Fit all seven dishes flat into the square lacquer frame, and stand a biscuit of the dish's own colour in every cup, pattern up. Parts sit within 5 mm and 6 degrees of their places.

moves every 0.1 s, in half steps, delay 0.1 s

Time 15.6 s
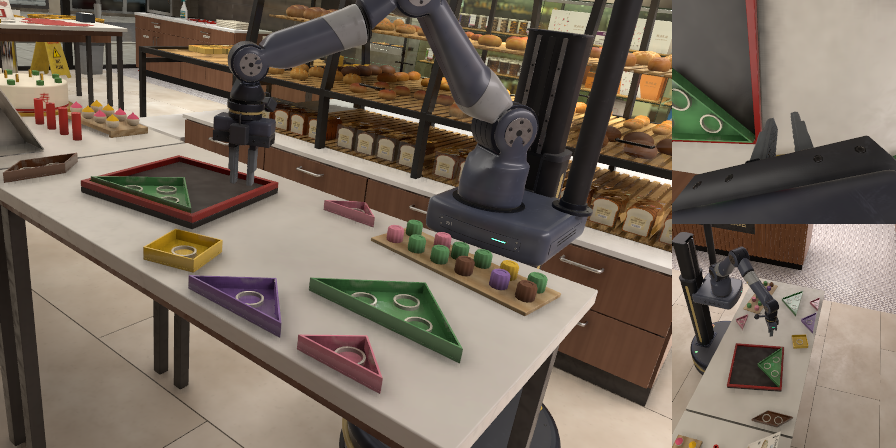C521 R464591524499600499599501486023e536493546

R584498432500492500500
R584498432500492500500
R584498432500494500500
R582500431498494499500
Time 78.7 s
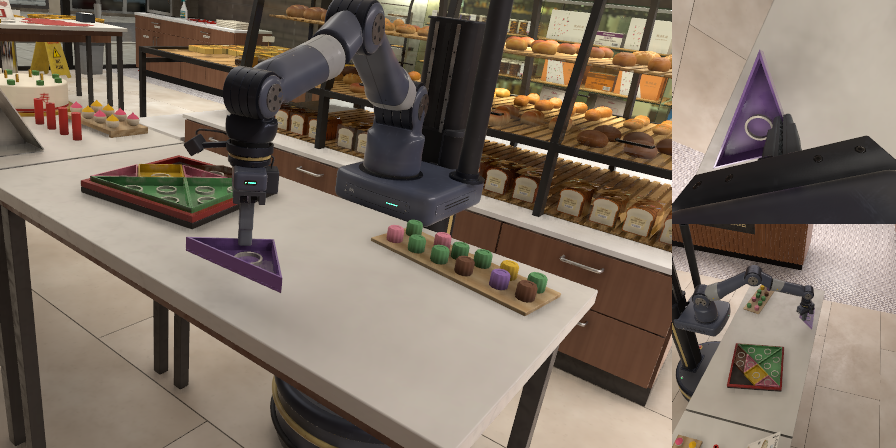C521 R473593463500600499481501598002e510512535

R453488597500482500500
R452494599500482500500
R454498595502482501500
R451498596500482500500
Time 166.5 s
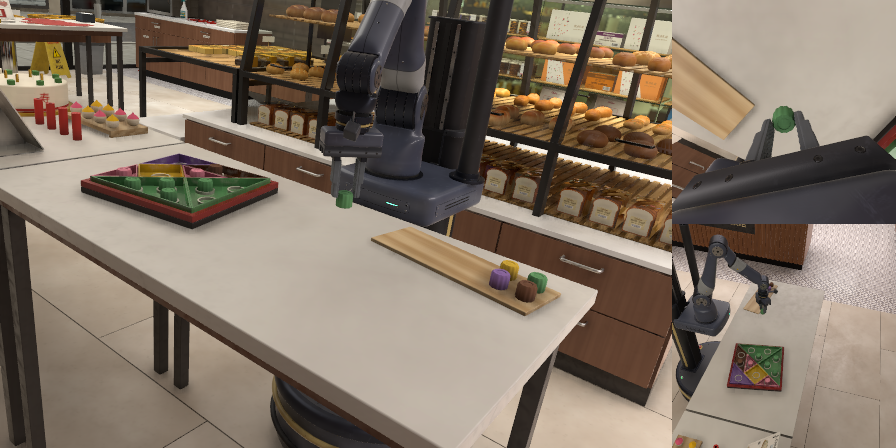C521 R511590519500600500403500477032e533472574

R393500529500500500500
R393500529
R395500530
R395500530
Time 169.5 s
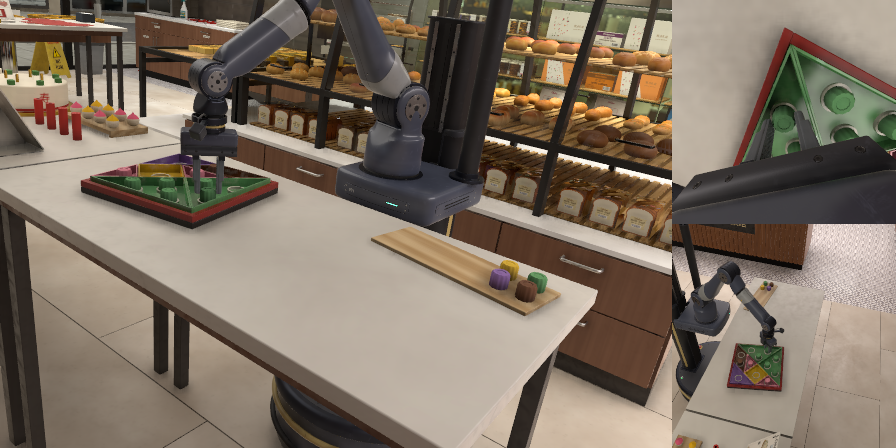C521 R443603539500600500403500477037e496488573

hold
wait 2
R508472497
R521450492500500500503
R553454480
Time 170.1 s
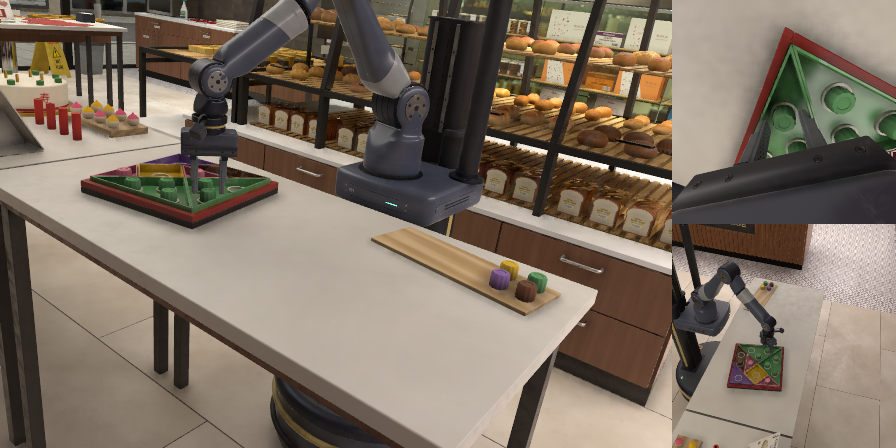C521 R443601538500600500403500477043e497487574

R582472468
R593486462500498500500
R596494461
R598498460
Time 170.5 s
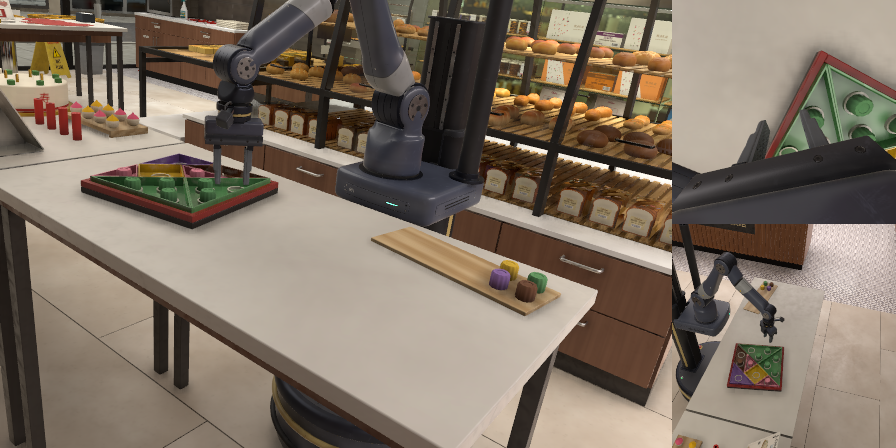C521 R456594533500600500403500477046e507480573

R598498462
R596498461500498500500
R597498459
R596498461
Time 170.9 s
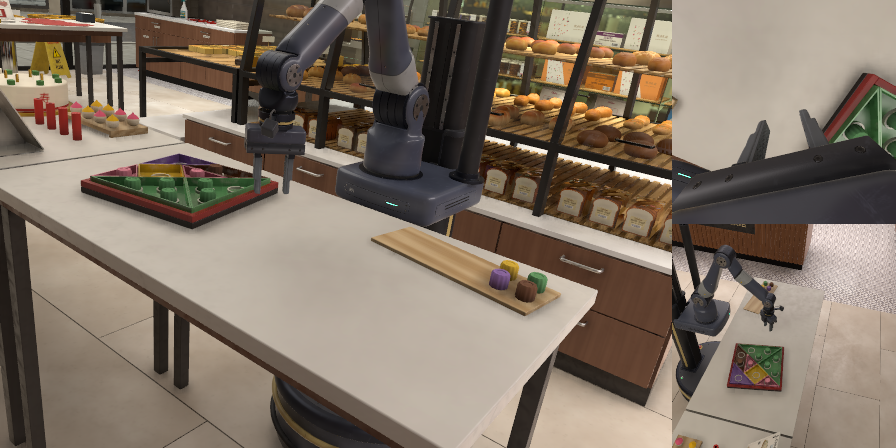C521 R480594522499600500403499476046e518477571

R596498461
R595500463
R596500461498498499500
R597500459
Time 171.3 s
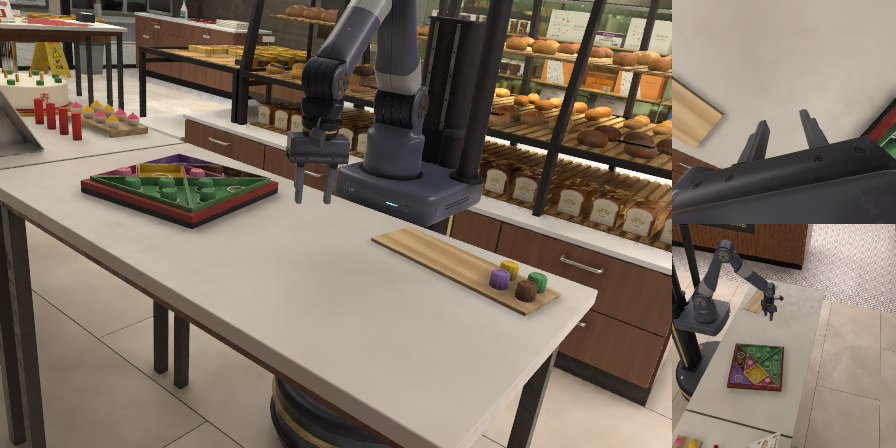C521 R498594515499600501403499475046e527476568

R594498460
R594498460501498498500
R594500460
R597500459
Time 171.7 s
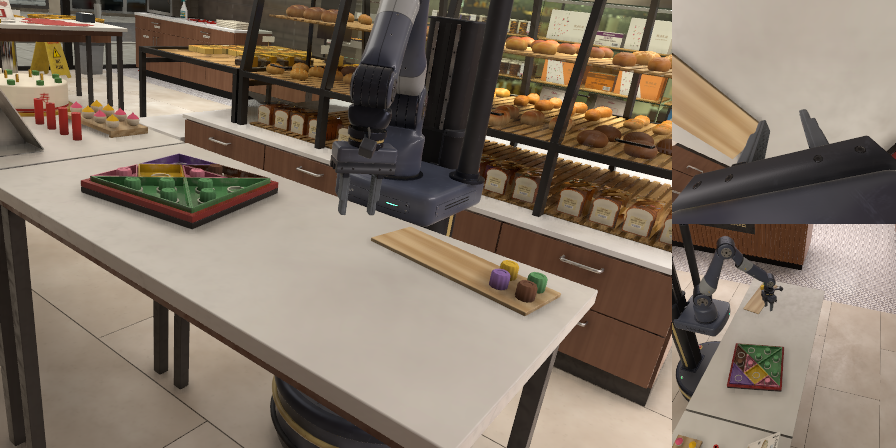C521 R522594504499600500403499474046e536476563

R594498460
R596498461498498499500
R594500460
R596500461
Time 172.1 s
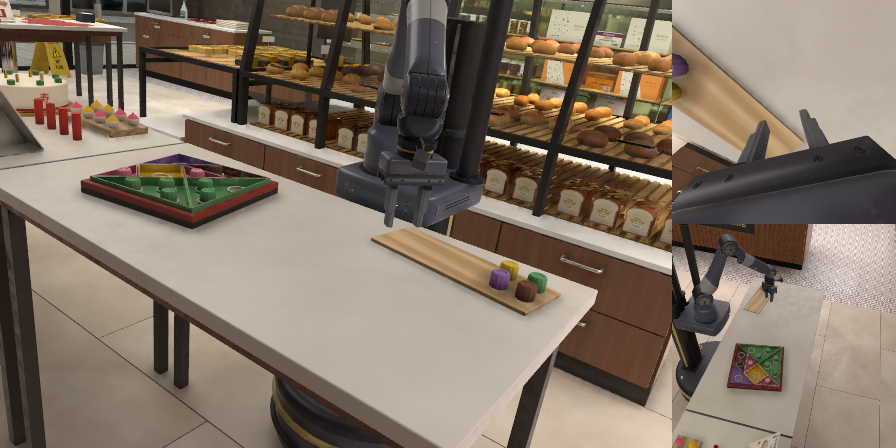C521 R541594496500600501404500473046e545479558

R594500460
R596500461
R594500460498498499500
R586504464
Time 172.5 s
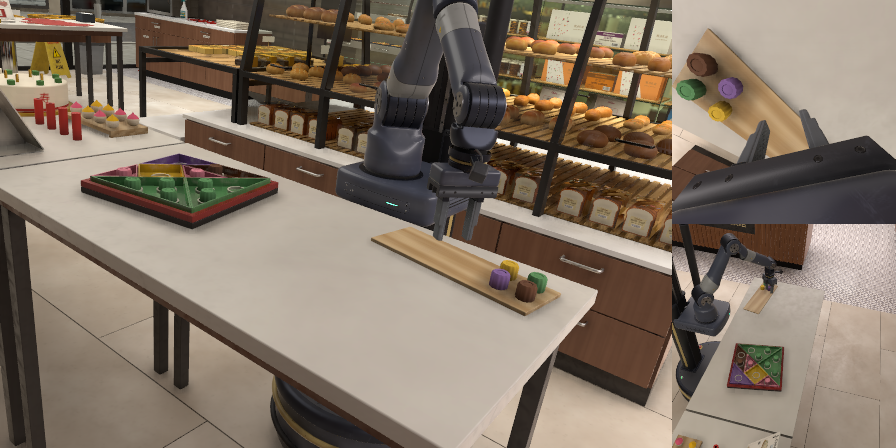C521 R564594485500600500404500473046e554484552

R580508467
R559516476
R540520485
R518512493
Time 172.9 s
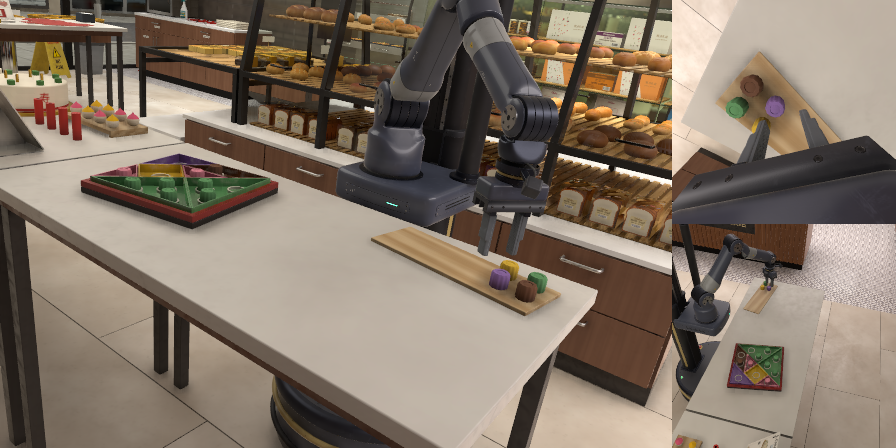C521 R581596478499600500404499472046e562490546

R504502500
R499498502
hold
hold
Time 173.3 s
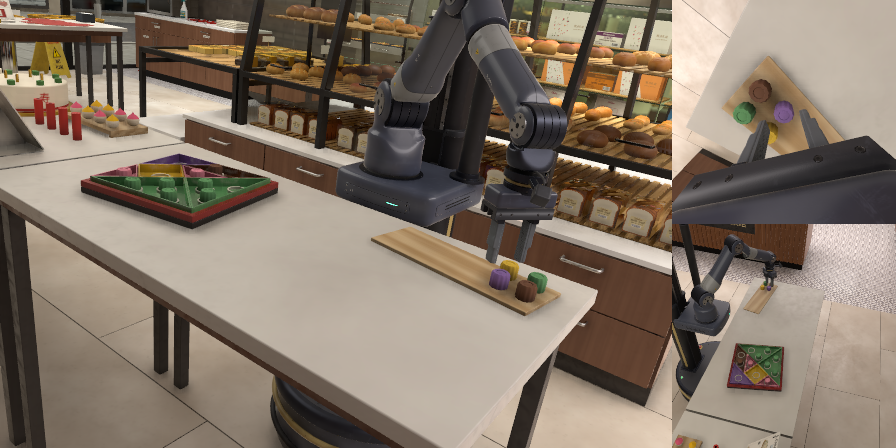C521 R584598477500600500404500472046e564492544

hold
hold
R497498503
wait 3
R498510504
R498522504
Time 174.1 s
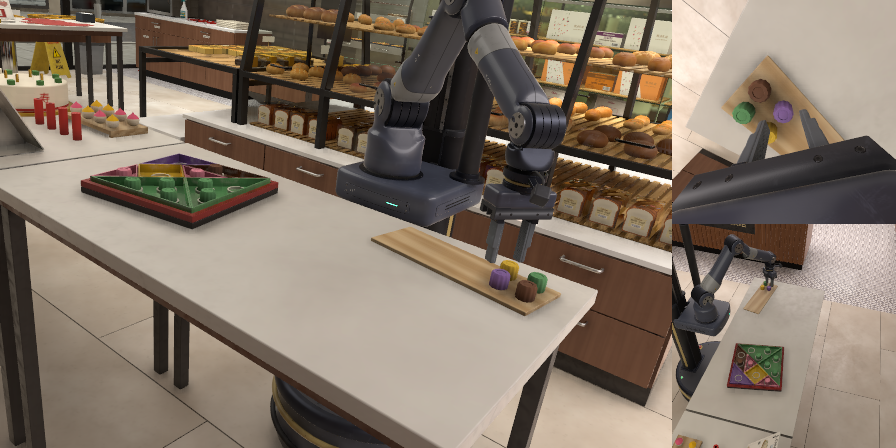C521 R584598477500600500404500472046e564492545

R498528504
R499526502
R499520502
R499514502
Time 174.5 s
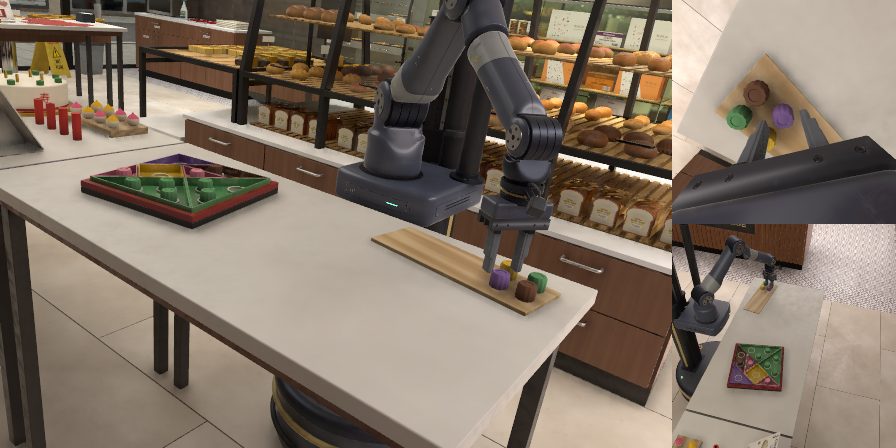C521 R584603477500600500404500472046e564494542

hold
hold
R499498502500498500481
hold
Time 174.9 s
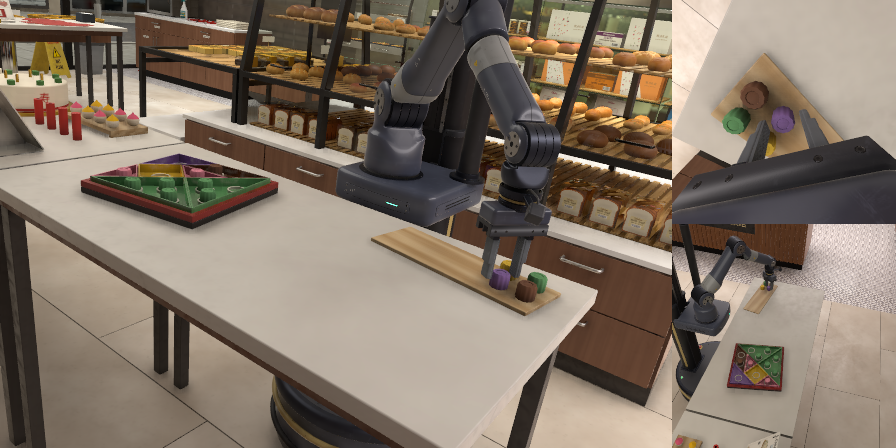C521 R584605477500600500404500472046e565495542

hold
hold
hold
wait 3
R499466502
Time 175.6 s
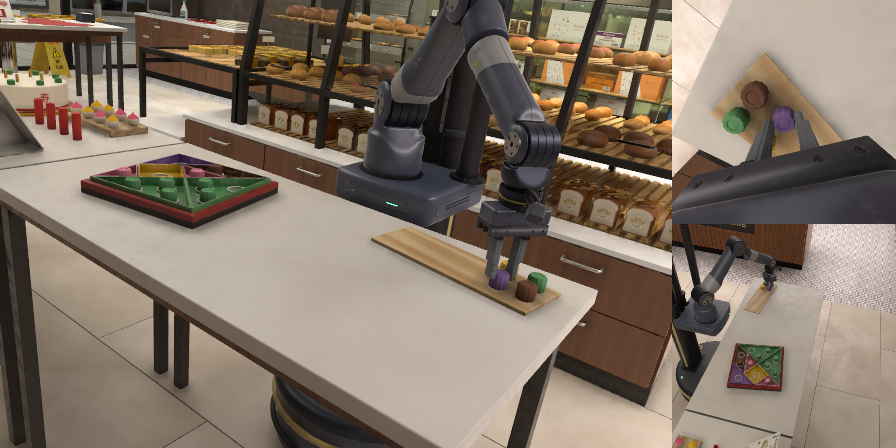C521 R584605477500600500404500471031e565495542

R495436507
R468430523
R438446542
R419464556
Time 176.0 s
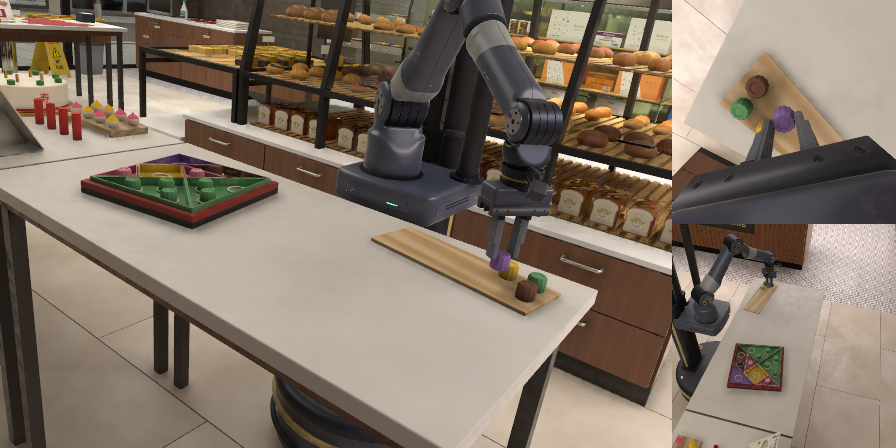C521 R581595479500600499404500471031e562489547

R412482562
R408492564
R409496563
R409500563
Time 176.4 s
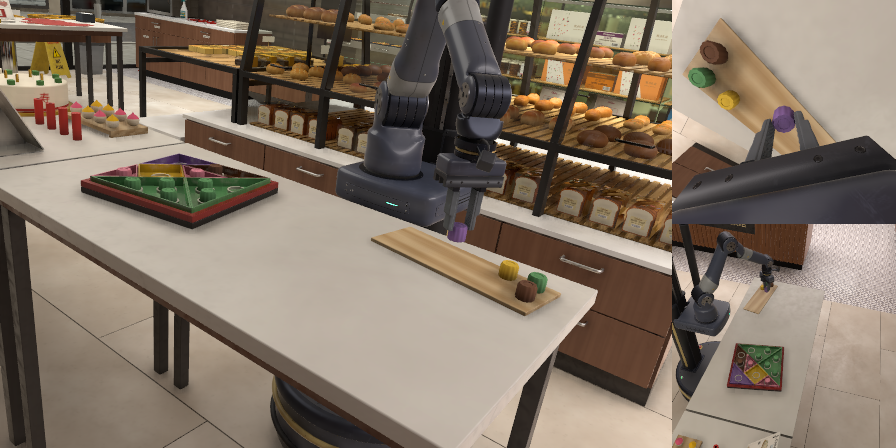C521 R562590492500600499404500471031e552479558

R408500564
R408498564
R411498563
R408498564
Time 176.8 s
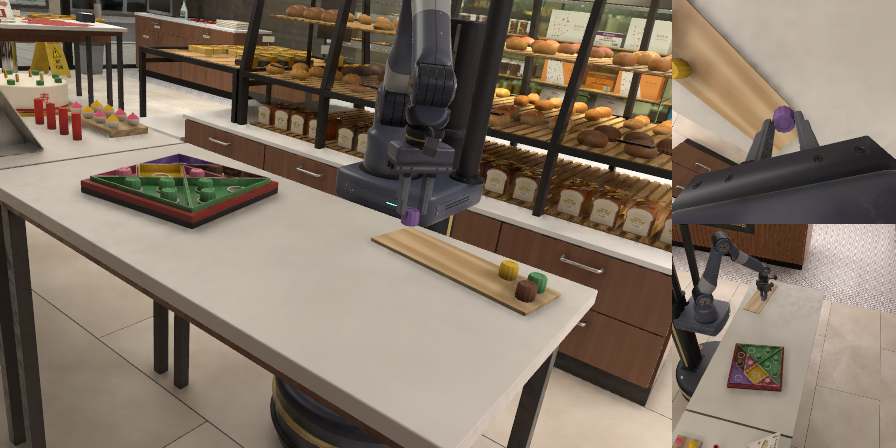C521 R543590506500600499404500471031e544474568

R408498564
R409498563
R409500563502502501500
R406500564
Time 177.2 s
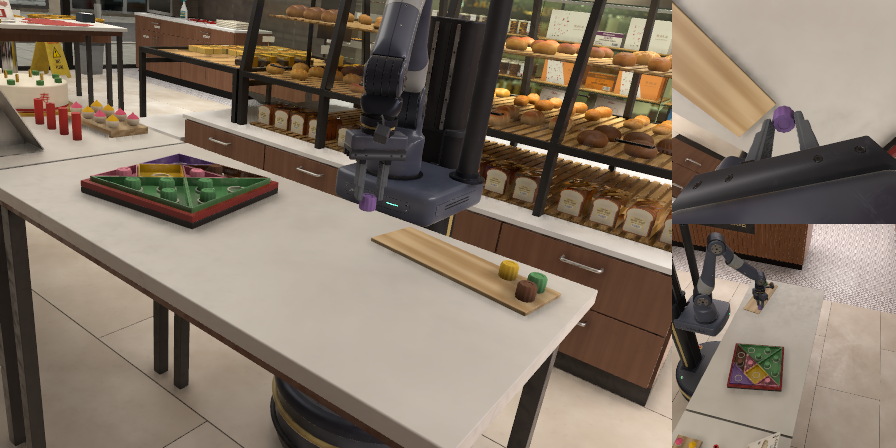C521 R523590520500600499404500471031e538470577

R409498563500500500500
R409498563
R409500563
R408500560
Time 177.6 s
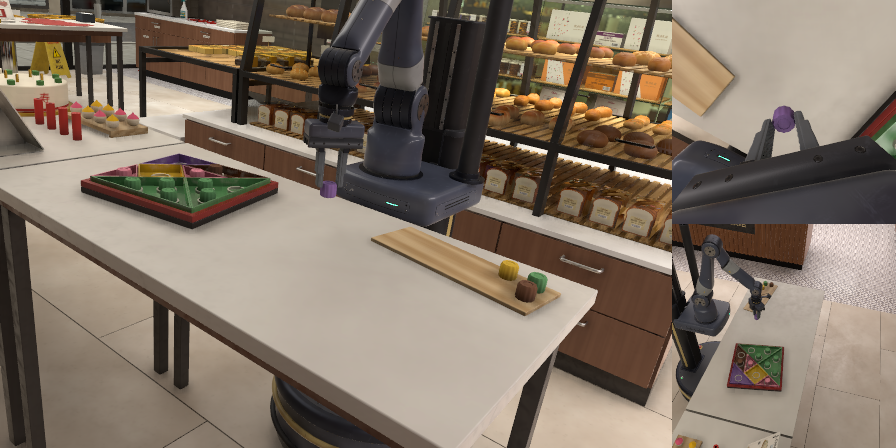C521 R503590534501600499404500472031e532469583

R407498562
R405498561
R405500561
R407500562502500501500
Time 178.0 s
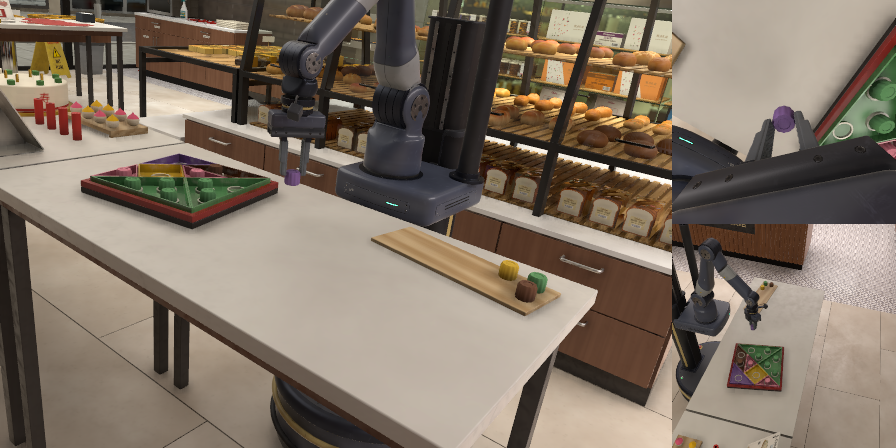C521 R483590548500600499404500472031e525470587

R407500562
R407500562
R407500562
R407500562
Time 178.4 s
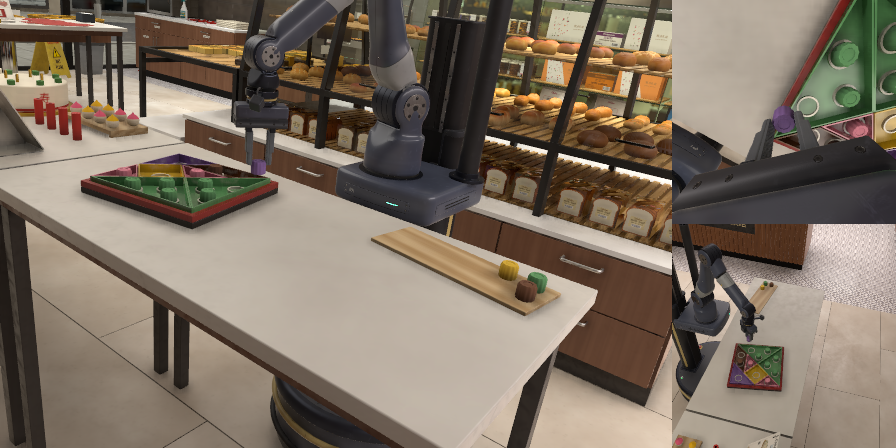C521 R464590561500600500404500472031e516472590

R405500561
R405498561
R405498561
R408500560
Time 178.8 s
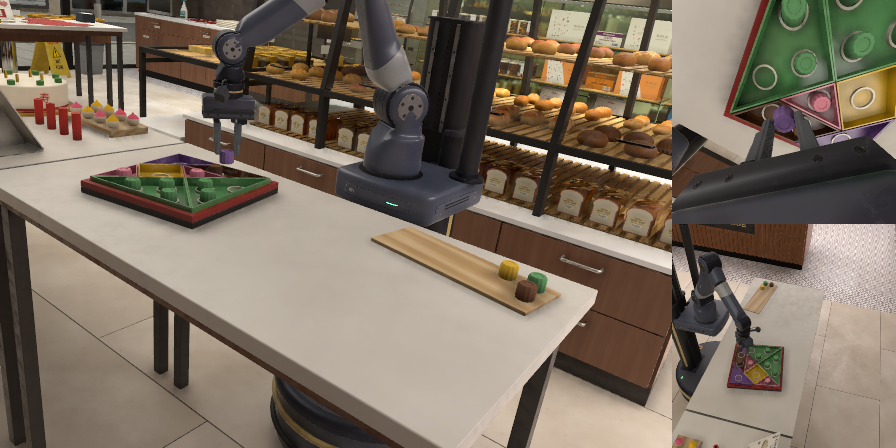C521 R444590575500600500404500472031e504476594

R408502560500500500500
R413504558
R422508553
R442516542
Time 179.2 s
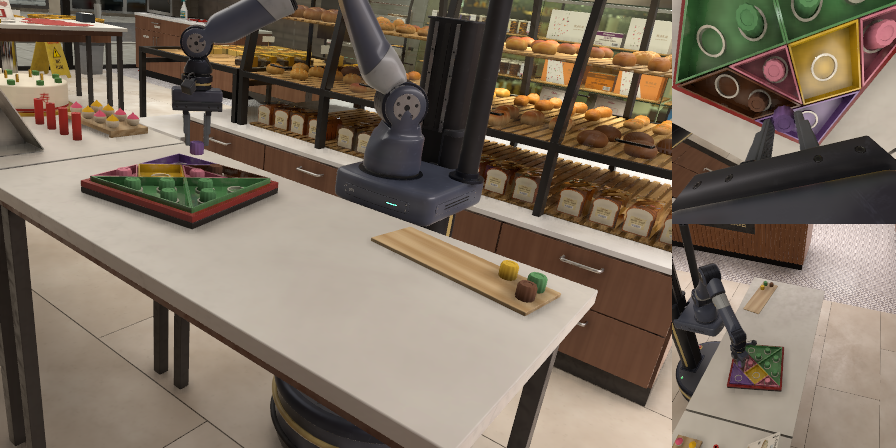C521 R424591589501600500404501472031e492483599

R459520528
R481514513
R496504505
hold
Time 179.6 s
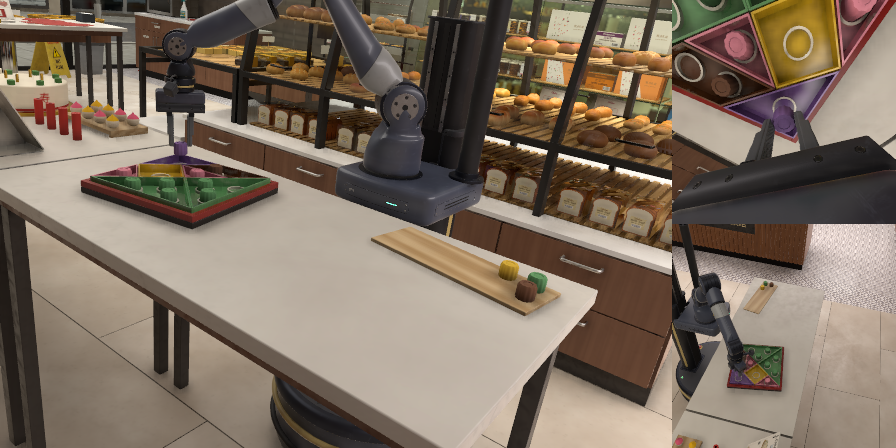C521 R415594595501600500404501472031e484489601

hold
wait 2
R503498499
R503498497
hold
